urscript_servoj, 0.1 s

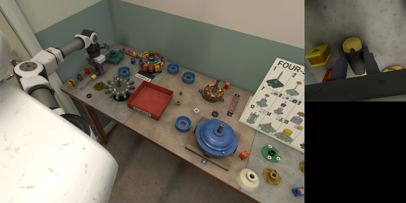R joints -76 96 101 69 80 83 8, 707 423 814, -2 0 -100, 0 -100 0, 30. Torso joints 573. Base. Camera 199 -266 1499, 54 34 -77, 53 -85 -1
servoj([-1.3221, 1.6740, 1.7689, 1.2060, 1.4044, 1.4408, 0.1434])
rq_move(185)
set_torso([0.573])
set_base([0.000, 0.000, 0.0000])

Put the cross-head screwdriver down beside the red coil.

servoj([-1.3221, 1.6748, 1.7691, 1.2066, 1.4044, 1.4418, 0.1428])
rq_move(194)
set_base([0.000, 0.000, 0.0001])
